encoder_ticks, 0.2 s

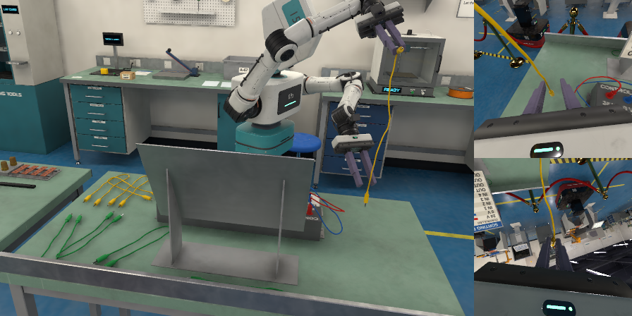R joints 144 11 -109 54 -108 103 -84, 587 -267 603, 61 -65 -45, 79 46 41, 12. L joints 104 -11 -104 73 -115 44 61, 563 -255 178, 57 -51 -64, -66 -75 0, 39. Torso joints 357. Base. Camera 832 -1416 725, -51 77 -39, 83 56 3
3692,2168,804,2668,822,3221,1090,12,3227,1926,865,2873,742,2551,2737,39,357,0,0,2048

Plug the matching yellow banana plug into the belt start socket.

3692,2168,804,2668,822,3221,1090,0,3223,1948,862,2884,743,2543,2725,39,357,0,0,2048
